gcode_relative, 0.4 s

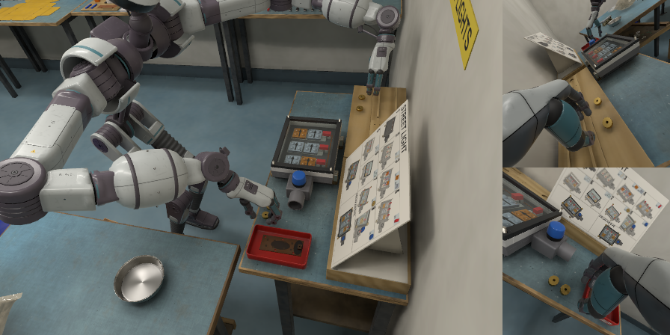R 657 -312 861, 0 0 -100, 99 13 -1, 34, tips 21 31 153, 33 85 154, 9 85 155. L 864 377 910, 0 0 -100, -13 99 0, 34, tips 21 -31 153, 34 -85 154, 9 -85 154. Base. Camera 995 -907 1769, -35 61 -71, 91 39 -12

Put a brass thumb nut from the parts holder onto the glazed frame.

T1 G91 G1 X-1.9 Y10.8 Z-4.0 A0.0 B0.0 C0.0 S33.7
T2 G91 G1 X-10.8 Y-1.6 Z-4.0 A0.0 B0.0 C0.0 S33.7
